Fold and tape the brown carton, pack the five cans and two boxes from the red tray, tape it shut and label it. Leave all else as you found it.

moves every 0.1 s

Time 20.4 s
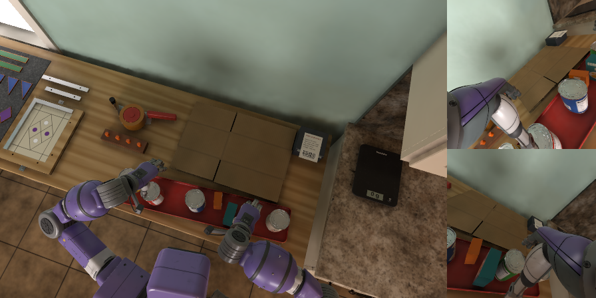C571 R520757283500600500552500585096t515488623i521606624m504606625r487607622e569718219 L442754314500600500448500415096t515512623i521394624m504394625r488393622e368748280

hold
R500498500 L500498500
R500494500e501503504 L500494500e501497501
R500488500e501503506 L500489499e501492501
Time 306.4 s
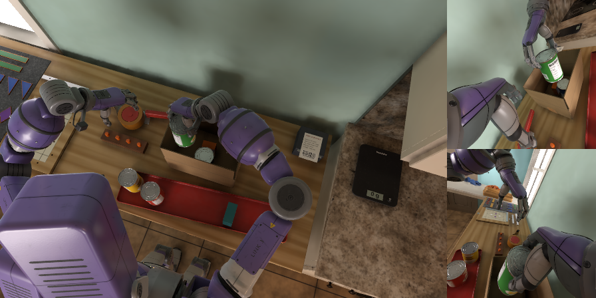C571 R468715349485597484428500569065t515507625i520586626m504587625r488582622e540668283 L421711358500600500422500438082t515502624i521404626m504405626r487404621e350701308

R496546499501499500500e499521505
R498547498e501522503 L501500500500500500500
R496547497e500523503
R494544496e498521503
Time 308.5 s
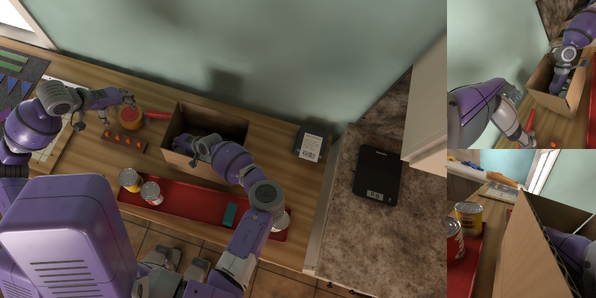C571 R463777347485598485427499568066t515506625i520586626m504588625r487582622e532701286 L421711358500600500423500437082t515502624i521404626m504405626r487404621e349701307

Rt500499500i500501500m500501500r500502500
Rt500499500i500502500m500502500r500502500
Rt500499500i500502500m500502500r500503500
Rt500495499i500506500m500506500r500507500
Rt500491499i500510500m500509500r500512500
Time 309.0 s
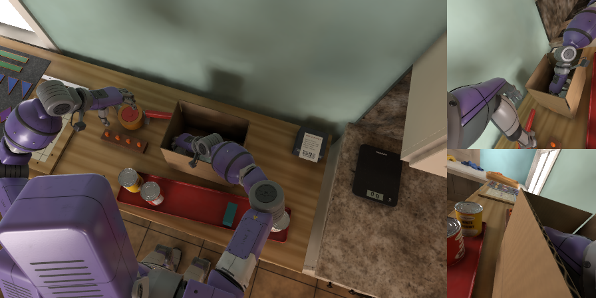C571 R463777347485598485427499569076t515501624i521592626m504593625r487588622e532701286 L421711358500600500423500437082t515502624i521404626m504405626r487404621e349701307

Rt500494500i500507500m500506500
Ri500502500m500501500r500505499
Rt500501501i500498500m500498500
Rt500502500
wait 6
R500499501
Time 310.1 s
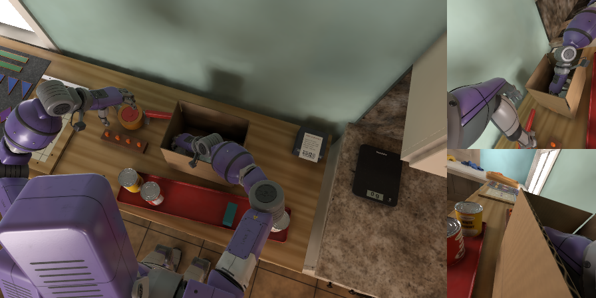C571 R463777347485598485427499568082t515498624i521596626m504596625r487595621e532701286 L421711358500600500423500437082t515502624i521404626m504405626r487404621e349701307

hold
R500499500
hold
hold
R501483500 Lt500505500i500495500m500495500r500495500
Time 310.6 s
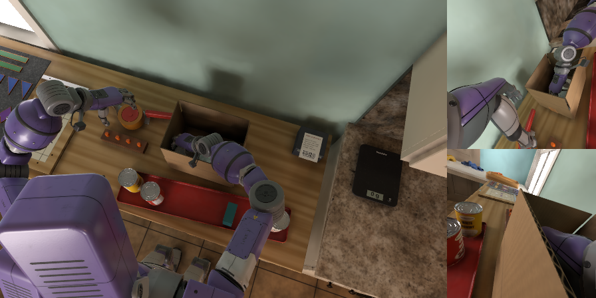C571 R463777347485598485427499568082t515498624i521596626m504596625r487595621e532701286 L421711358500600500423500437082t515502624i521404626m504405626r487404621e349701307

R501466501
R503453503e510470500 Lt500504500
R505452503e509470499
R507448504e509470497
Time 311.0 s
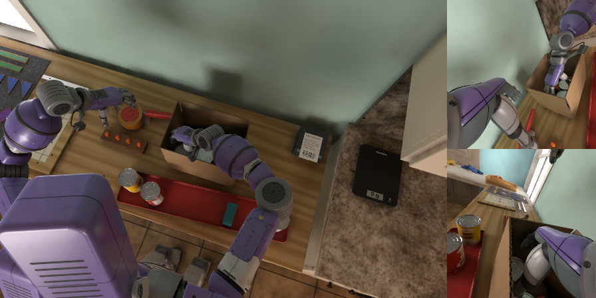C571 R465759348485598485427499569082t515498624i521596626m504596625r487595621e536690286 L421711358500600500423500437092t515507624i521399626m504400626r487399622e349701307

R507448504e508473497
R508447504499501500500e507472496 L500501500500499500500
R510452501499503499500e507471495 L499505500500497500500
R517468492498512495500 L496519498498490499500
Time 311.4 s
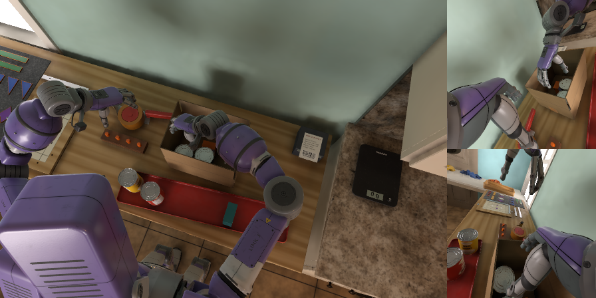C571 R468738349485598485429500570082t515498624i521596626m504596625r487595621e540678284 L420712358500600500424500435092t515507624i521399626m504400626r487399621e349701307

R526489481496523490500 L493537497497483499500
R531497476497528488500 L491545496497479498500
R532497475499530488500 L490545496497478497500
R532498474500531489500 L490546496497478497500
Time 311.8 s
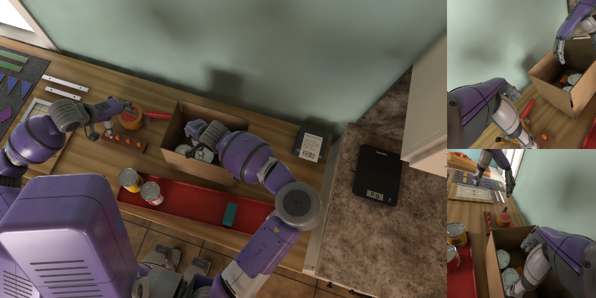C571 R481735340495599485460511591082t515498624i521596626m504596625r487596621e545660276 L417729357504600496445498417092t515507624i521399626m504400626r487399621e343703299

R532497474502531490500 L490546496498478497500
R532496474504530490500 L491545496499478496500
R533495473505530490500e505483484 L491546496500477496500
R534494472507531491500e505486485 L490546496500477495500
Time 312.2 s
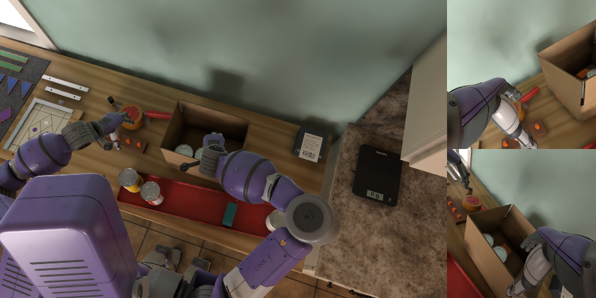C571 R495733329504600491504509600082t515498624i521596626m504596625r487596621e548651268 L413748355511599496474499403092t515507624i521399626m504400626r487399621e339707291

R532494474508528492500 L491542497501479495500
R521496483505518494500 L494527498501487497500
R507499494501507497500 L498509499
hold
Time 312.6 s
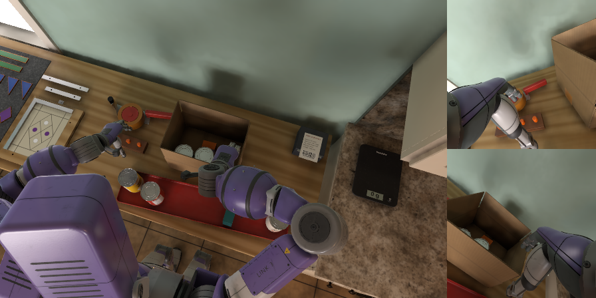C571 R504731322510599498530499595082t515498624i521596626m504596625r487596621e549648264 L411760354516599499494500400092t515507624i521399626m504400626r487399621e338711288

hold
R500500501500500500500 L500500500
hold
B496499500
B486494500
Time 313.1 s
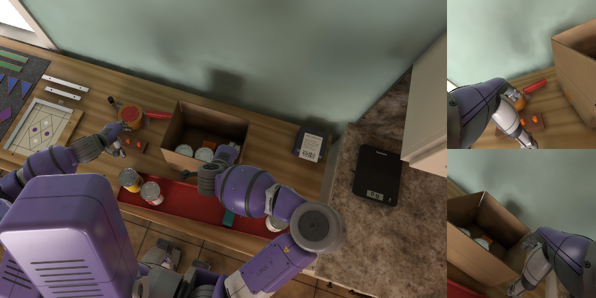C571 R504731322510599497531500595082t515498624i521596626m504596625r487596621e549648264 L411760354516599499493500400092t515507624i521399626m504400626r487399621e338711287

R500500498 B472489500
B458483501
B449480501
B445478500
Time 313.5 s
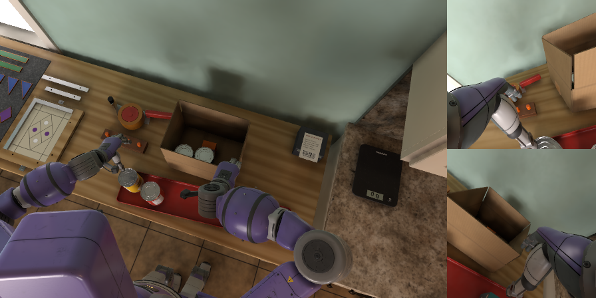C571 R505731305510599497530500595082t515498624i521596626m504596625r487596621e550649248 L412760337516599499493500400092t515507624i521399626m504400626r487399621e339711270

B449479500
B456482500
B467487501
B481493500
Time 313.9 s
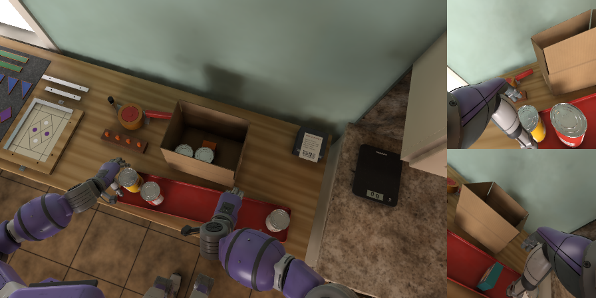C571 R506731284510599498530499595082t515498624i521596626m504596625r487596621e552649227 L413759316516599500494501400092t515507624i521399626m504400626r487399621e340711250

hold
hold
hold
hold
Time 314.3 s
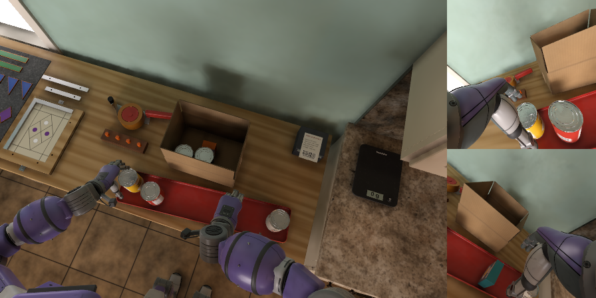C571 R506732284510599497530500595082t515498624i521596626m504596625r487596621e552649226 L413760316516599499494500400092t515507624i521399626m504400626r487399621e340711248

hold
hold
hold
hold
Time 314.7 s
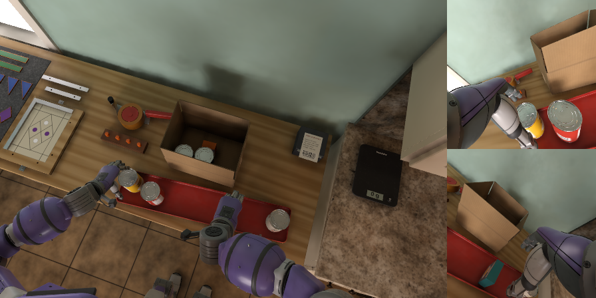C571 R506731283510599497530500595082t515498624i521596626m504596625r487596621e552649226 L413760315516599499494500400092t515507624i521399626m504400626r487399621e340711248

R501515503t500494500i500505500m500505500r500506500e505518506 L500504503
R502530504i500506500m500506500r500507500e506530512 L500508505
R503538506t500495500 L500510507
R503537507e502531513 L500510508
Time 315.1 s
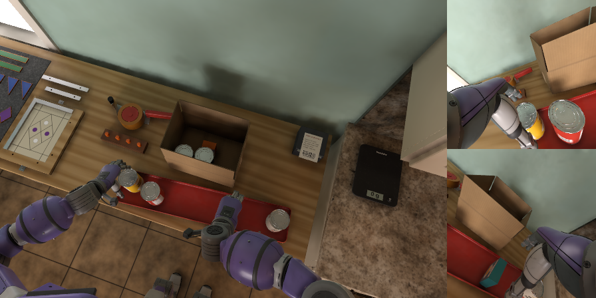C571 R506739284510599497530500595093t515493624i521601626m504600626r487601622e553658230 L413762316516599499493500400092t515507624i521399626m504400626r487399621e342713249

R502536507e503534510 L499509508
R502536506 L499510507
R503536506 L499509507
R502538506e501535506 L500511507
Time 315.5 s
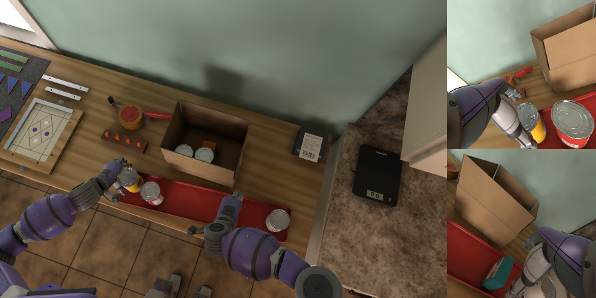C571 R508757287510599497530500595095t515492624i521602626m504601625r487602621e553671234 L413766320516599499493500400092t515507624i521399626m504400626r487399621e343715249

R502536506500500500500e500535504 L500510507
R502535505e497528505 L500511506
R501531504 L500512505
R501529502 L499516503
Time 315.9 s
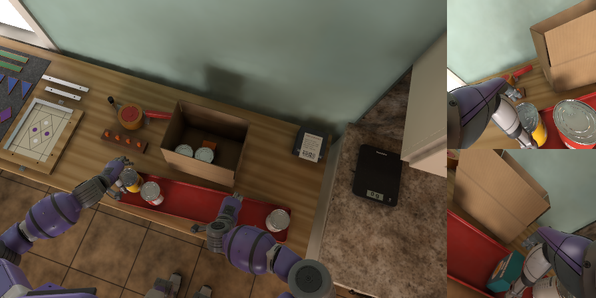C571 R508771290510599496531500595095t515492624i521602626m504601625r487602621e552683236 L413771322516599499493500400092t515507624i521399626m504400626r487399621e345718250

R501523502 L499518502
R500519501 L500518500
R500513500 L501513499
hold
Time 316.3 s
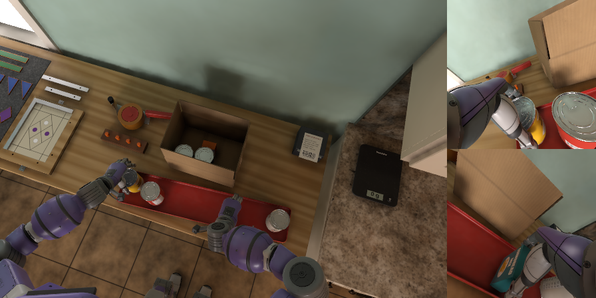C571 R508780290510599497530500595095t515492624i521602626m504601625r487602621e551689237 L413778323516599499493500400092t515507624i521399626m504400626r487399621e347721249

hold
hold
Rt500506500i500497500m500495500r500494500 Lt500494500i500504500m500505500r500506500
Rt500511500i500491500m500489500r500488500 L500500500t500489500i500510500m500510500r500512500
Rt500511500i500490500m500488500r500488500 Lt500489500i500510500m500511500r500512500
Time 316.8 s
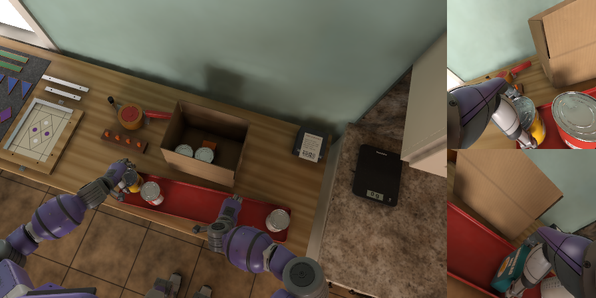C571 R509780290510599497530500595084t515498625i521597626m504596625r487596621e551689237 L413778323516599499493500400081t515501625i521405626m504405626r487405622e347721249

Rt500511500i500491500m500488500r500488500 Lt500489500i500509499m500512500r500512500
Ri500490500m500489500r500494500 Lt500489500i500509500m500512500r500505500
Rt500499500i500490500m500501500r500495500 Lt500501500i500509500m500499500r500505500
Rt500519499i500495500m500497499r501500500 Lt500483499i500505500m500504499r501500500
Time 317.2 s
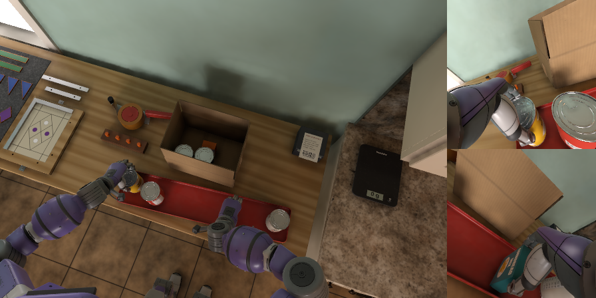C571 R509780290510599497530500595071t516501624i521587626m504588626r487585621e551689237 L413778323516599499493500400067t515496625i521414626m504413626r487416622e347721249

Rt501539495i500487500m500492499 Lt502463494i499514499m500509498
Rt503553488i500478498m500486498r500501500 Lt503449487i499522497m500514497r500499500
Rt503548489i499475498m500484498r500498500 Lt503453488i499524497
Rt503547488i499472497m500481497r500495500 Lt503453487i499528496m501519497r500508499
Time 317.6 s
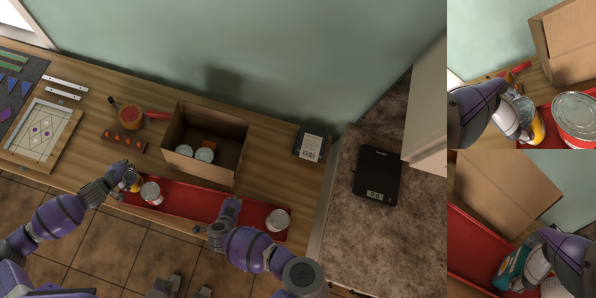C571 R509780290510599497530500595067t515508625i521590626m504590625r487586622e551689237 L413778323516599499493500400064t516491624i521413626m503411625r487415622e347721249

Ri499471497 Lm501520497
hold
Lr501507500
Lt502455488i499527496m501518497
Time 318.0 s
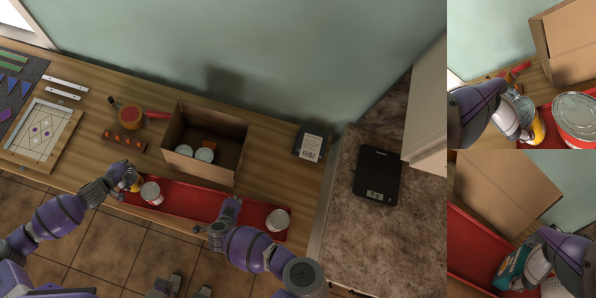C571 R509780290510599497530500595067t515508625i520589626m504590625r487583622e551689237 L413778323516599499494500400064t516492625i521413626m503411625r487417621e347721249

Rt501522498i500487500m500491499r501500500 Lt501458489i500525497m501517497r501506500
Rt500499500i500499500m500499500r500501500 Lt500459490i500523497
Rt500501500i500499500m500499500r499500500 Lt500461491m501516497
Rt500508500i500501500m500499500r500502500 Lt500461492i499521498m501515498
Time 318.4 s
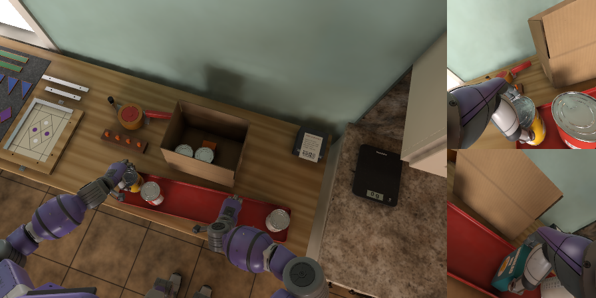C571 R509780290510599497530500595071t515504625i521591626m504591625r487583622e551689237 L413778323516599499493500400064t516492624i522414625m504412625r488418622e347721249

Rt500516499i500498500m500498500r501503500 Lt499462492
Rt501521498i500494500m500496499 Lt499463492i499520498r500505500
Rt501521498i500490500m500493499r501501500
R500492500i500489501m500491500r500499500 L500492500
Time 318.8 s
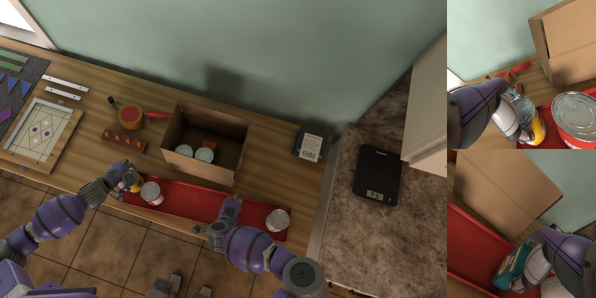C571 R509780290510599497530500595069t516509624i521593625m504593625r488586622e551689237 L413778323516599499494500400065t515492624i521414625m504412625r487417622e347721249

R500478500m500491500r500498500 L499478500t500459491i499522498m501516498
R498466503499497500500 L500465501500502500500t501458490i499523497r501506499
R495463509496489500500t500518498r500501500 L502460500499505501500
R492464514493482500500 L504461499498510501500
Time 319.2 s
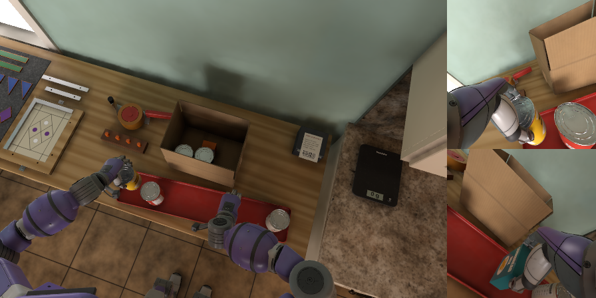C571 R507766292511599494521503598069t516509624i521593626m504592625r487585622e553681235 L413764323515599498489499401064t515492624i521414625m504412625r487417622e345716251

R489464517492477500500 L504462499498513501500
R487463518493473501500e495466501 L504462499498514500500
R487463518494472501500 L505463498499515500500
R487462517495472501500 L506464498499515500500
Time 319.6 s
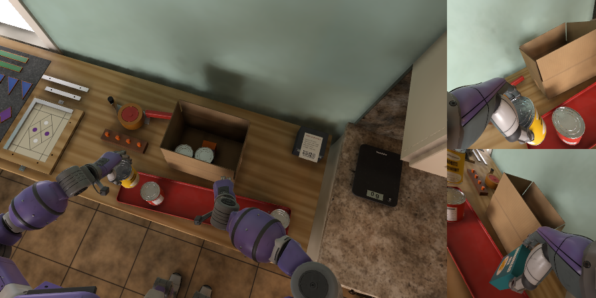C571 R502752299513598489483513598069t516509624i521593626m504593625r487586622e551668236 L415750322513599492468497405064t515492624i521414625m504412625r487417622e343709254

R486460517496471502500 L506462498499515500500t502459491i499522498
R487462517498471502500 L506463498499514500500
R488461518499471502500 L506463498500515500500
R489462518500471503500 L506465498500515500500
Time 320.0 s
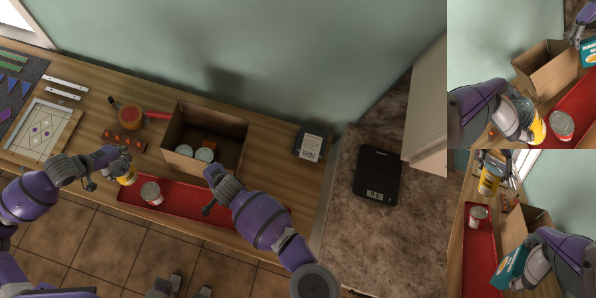C571 R497735307515599492445515582069t516509624i521593626m504593625r487586622e549662236 L418735321511599489448496414064t515492624i521414626m504412626r487417622e344705258

R489462519502471504500 L506464498500514499500
R490463520503471504500 L506465498500514499500t502458490i499523497
R492463522504472504500 L506465497501514499500
R493462526506472505500e482508517 L506463497502515498500
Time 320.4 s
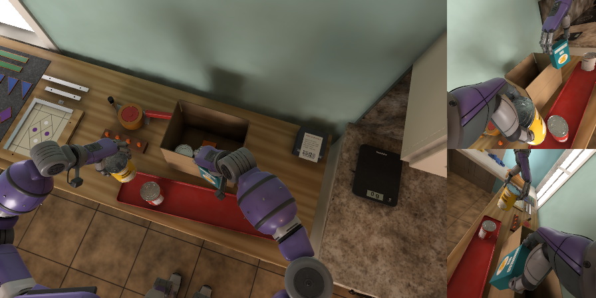C571 R493719317510600501416507553069t516509624i521593626m504593625r487586622e546666240 L420720320510599488432498427064t515492624i521414626m504412626r487417622e347703263

R494463529507472505500e475506521 L506463497502515498500
R496471524506479504500e476504519 L505472498501511499500
R498487512503489502500e486503510 L502486499
hold
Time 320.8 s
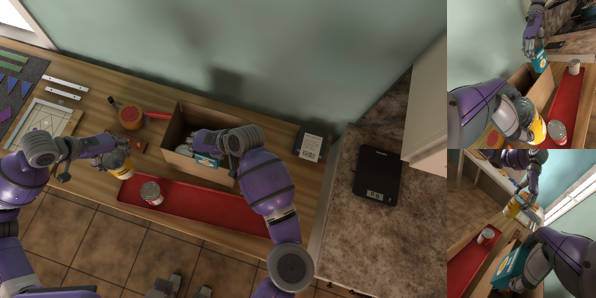C571 R491710325503600509405500531069t516509624i521593626m504593625r487586622e537668247 L422711319510599488423500436064t515492624i521414625m504412626r487417622e351701267

hold
L500500499500500500500
L500499500
hold
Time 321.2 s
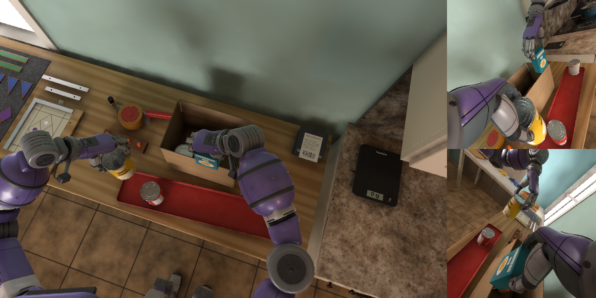C571 R491710325503599510405500531069t516509624i521593626m504593625r487586622e537668247 L422711319510599488423500436064t515492624i521414625m504412626r487417622e351701267

R501499500
R501499500
hold
hold
B504501500
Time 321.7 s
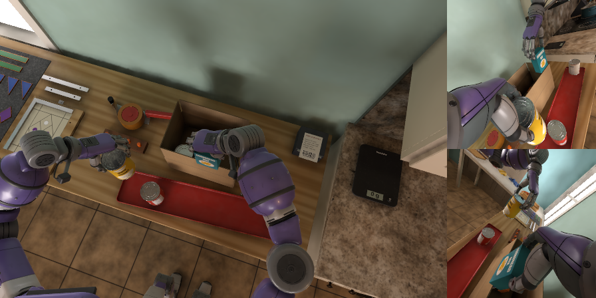C571 R491710325503599510405500531069t516509624i521593626m504593625r487586622e537668247 L422711319510599488423500436064t515492624i521414625m504412626r487417622e351701267

B514505500
B528511500
B541517500
B551521500
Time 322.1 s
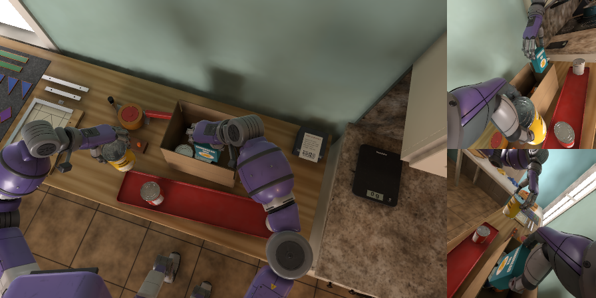C571 R491709335503599510405500531069t516509624i521593626m504592625r487586622e537668258 L421710329510599488423500436064t515492624i521414625m504412626r487417622e350701278

B554521500
B553521500
B546518500
B535514500
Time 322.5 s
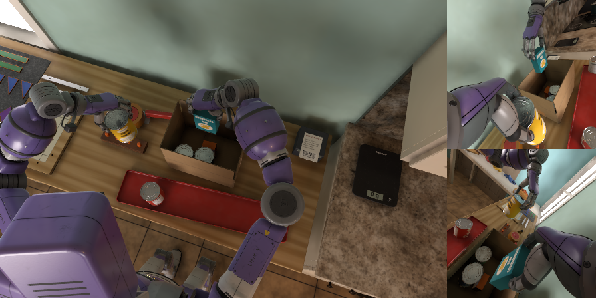C571 R489710360503599509405500531069t516509624i521593626m504593625r487586622e535668281 L420711354510599488423500436064t515492624i521414625m504412626r487417622e349701301

B522508500
hold
hold
Lt503459491r501506499
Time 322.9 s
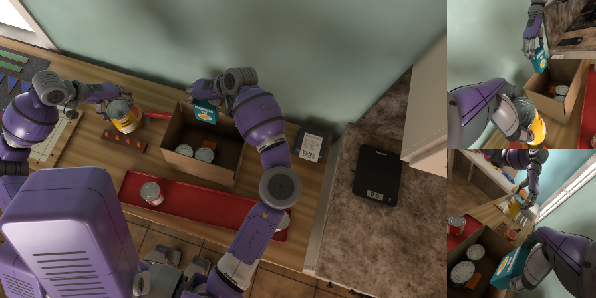C571 R489710366503599509405500531069t516509624i521593626m504593625r487586622e535668287 L420711360510599488423500436064t515492624i521414625m504412626r487417622e349701307

hold
hold
hold
hold
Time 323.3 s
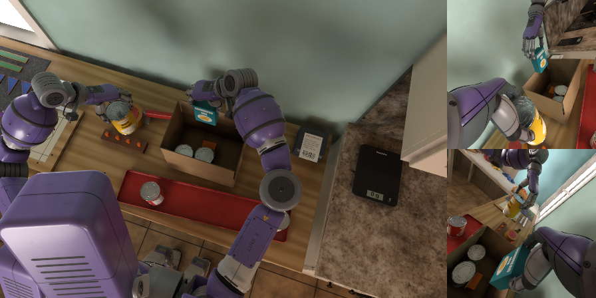C571 R489710365503599509405500531069t516509624i521593626m504593625r487586622e535668287 L419711359510599488423500436064t516493624i521414625m504412626r488418621e349701307

hold
hold
hold
R504520500501499500500
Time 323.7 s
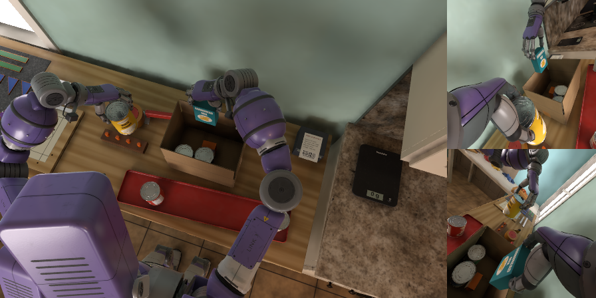C571 R489710365503599510405500531069t516509624i521593626m504593625r487586622e535668287 L420711359510599488423500436064t516493624i521414625m504412626r488418621e349701307

R507540500501498500500 Lt501458490
R507552500
R503550502e501525501
R501548503e498523502
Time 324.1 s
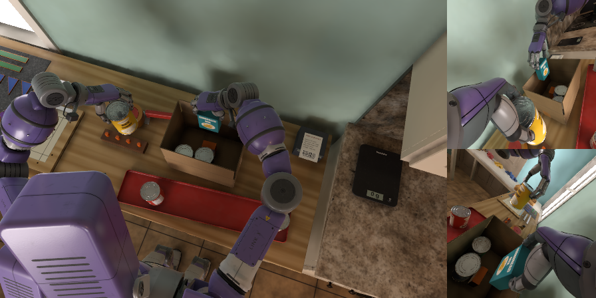C571 R491729366503599510404500530069t516509624i521593626m504593625r487586622e537678287 L420711359510599488423500436064t516493624i521414625m504412626r488418621e349701307

R501548504i499489500m501492499r500499500e494524504
R502545506e491525505
R502540507e488523505
R502540505e488523504
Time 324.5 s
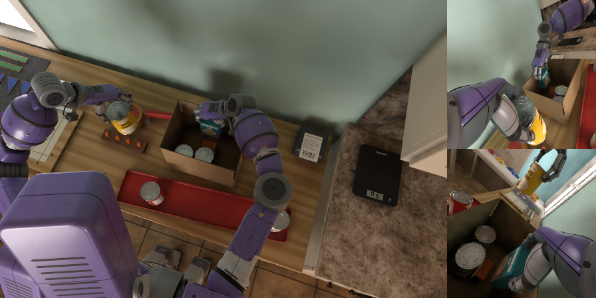C571 R492749368503599510404500529069t516508624i521592625m504592625r487586622e533689289 L420711359510599488423500436064t516493624i521414625m504412626r488418621e349701307

R500540502e490523502 Lt500459491
R500541500e489524502
R500540500e488523501
R501535500e487520501
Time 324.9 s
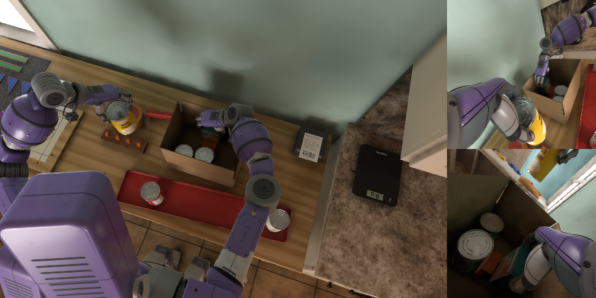C571 R492766369503599510404500529069t516508624i521592625m504592625r487585622e528699290 L420711359510599488423500436064t515493624i521414625m504412626r488418621e349701307

R499531499e487518501
R500524500e487515501
R500518500e489511501
R500510500e494505501
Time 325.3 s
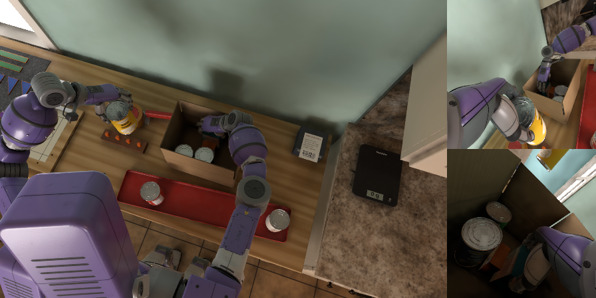C571 R492777369503599511404500529069t516508624i521592625m504592625r487585622e523706291 L419711359510599488423500436064t515493624i521414625m504412626r488418621e349701307

Re499501500
hold
hold
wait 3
R500499499
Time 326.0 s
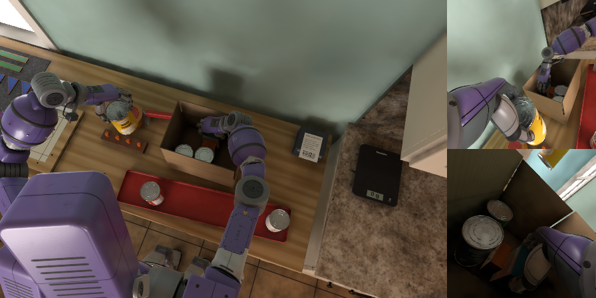C571 R492778369503599511404500529069t516508624i521592625m504592625r487585622e522706291 L420711359510599488423500436064t515493624i521414625m504412626r488418621e349701307

hold
hold
hold
R500500500t500510500i499495501m500496500
Rt500501500i500500501m500499500
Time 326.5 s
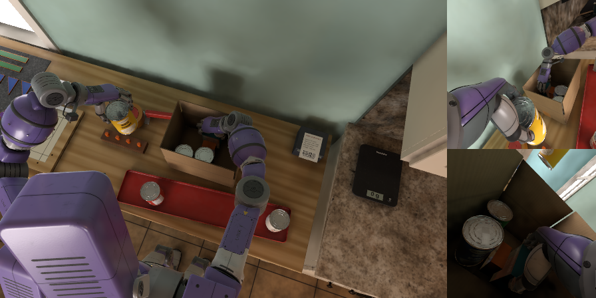C571 R492778368503599511404500530070t516508624i521593625m504593625r487585622e522706291 L420711359510599488423500436064t515493624i521414625m504412626r488418621e349701307

Rt500499500i500501500m500501500r500501500
Rt500499500i500501500m500502500r500502500
Rt500499500i500502500m500502500r500503500
Rt500498500i500503500m500503500r500504500
Rt500490500i500505500m500506500r500510500
Ri500503500m500503500
